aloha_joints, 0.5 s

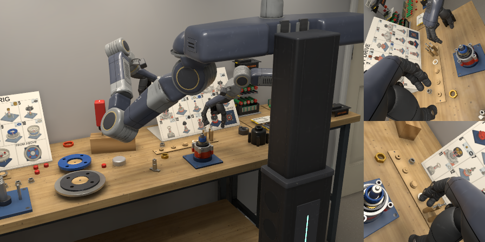R joints 46 61 -96 103 43 -59 31, 480 -75 134, -2 0 -100, 85 53 -1, 59, tips 15 10 124, 25 84 126, 6 83 126, -10 41 63, -21 38 58. L joints 43 57 -43 89 76 -102 -43, 493 198 274, 0 -1 -100, -31 95 -1, 32, tips 15 -24 125, 24 -70 125, 6 -71 125, -10 -40 66, -21 -39 60. Torso joints 668. Base. Camera -891 692 743, 85 -39 -36, -42 -91 -2
[0.753, 0.987, -0.748, 1.547, 1.333, -1.780, -0.758, 0.33, 0.015, -0.024, 0.125, 0.024, -0.070, 0.125, 0.006, -0.071, 0.125, -0.010, -0.040, 0.066, -0.021, -0.039, 0.060, 0.794, 1.071, -1.670, 1.798, 0.755, -1.032, 0.547, 0.61, 0.015, 0.010, 0.124, 0.025, 0.084, 0.126, 0.006, 0.083, 0.126, -0.010, 0.041, 0.063, -0.021, 0.038, 0.058, 0.668, 0.000, 0.000, 0.000]

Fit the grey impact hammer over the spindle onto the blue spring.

[0.753, 0.987, -0.749, 1.546, 1.332, -1.780, -0.758, 0.33, 0.015, -0.024, 0.125, 0.024, -0.070, 0.125, 0.006, -0.071, 0.125, -0.010, -0.040, 0.066, -0.021, -0.039, 0.059, 0.938, 1.064, -1.642, 1.637, 0.733, -0.987, 0.574, 0.68, 0.015, 0.007, 0.124, 0.024, 0.087, 0.126, 0.006, 0.087, 0.126, -0.010, 0.040, 0.066, -0.021, 0.039, 0.059, 0.668, 0.000, 0.000, 0.000]
